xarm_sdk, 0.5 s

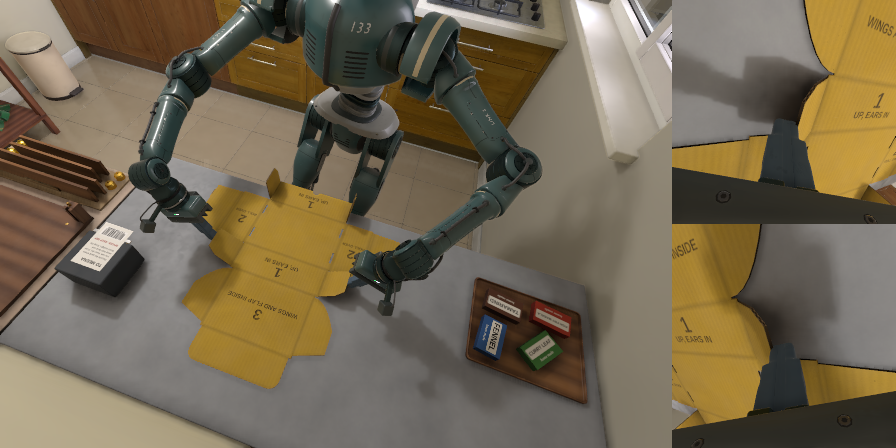R 575 -66 45, -10 45 -89, 20 -87 -46, 0. L 488 306 47, 12 -45 -88, 21 -86 47, 0. Base. Camera 804 386 762, -51 -24 -83, -52 85 8
right.set_servo_cartesian([575.2, -66.1, 45.0, -152.7, -0.1, 13.0])
right.set_gripper_position(0)
left.set_servo_cartesian([487.7, 305.9, 46.8, 152.1, -0.5, 13.8])
left.set_gripper_position(0)
base.move(0.0, 0.0, 0.0)

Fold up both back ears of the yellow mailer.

right.set_servo_cartesian([564.1, -18.6, 62.4, -165.9, 0.0, 13.0])
left.set_servo_cartesian([498.8, 258.4, 63.9, 165.4, -0.1, 13.6])
base.move(0.1, 0.0, 0.0)
